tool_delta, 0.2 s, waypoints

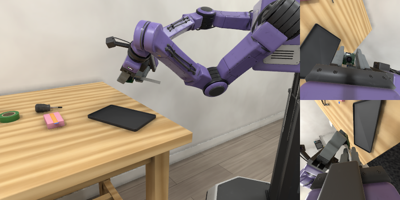R -39 171 751, -35 57 -74, 20 82 54, 13. L -93 164 750, -43 65 63, 26 -57 78, 37. Camera 309, 0 33 95, 100 0 0

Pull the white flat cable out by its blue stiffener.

R499500500500501500487 L500500500500500500494
